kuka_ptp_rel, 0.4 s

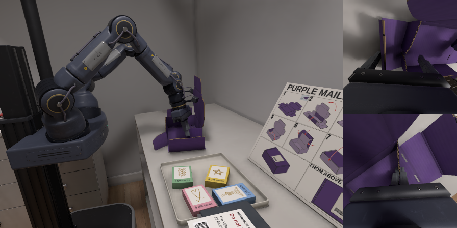R joints -25 58 -17 89 -32 35 77, 554 -115 36, 20 -17 -96, -59 -81 2, 2. L joints 1 56 9 78 -20 50 11, 557 102 48, -3 -22 -97, -12 -97 22, 105. Torso joints 509. Base. Camera 355 -976 387, 14 95 -28, 98 -17 -8

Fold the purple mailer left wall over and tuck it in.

R: PTP_REL {A1 0.31, A2 -0.01, A3 0.27, A4 -0.38, A5 0.37, A6 0.43, A7 -0.41}
R: GRIP(0.0)
L: PTP_REL {A1 4.18, A2 -1.81, A3 5.81, A4 -0.28, A5 3.15, A6 1.91, A7 -2.58}
L: GRIP(109.9)
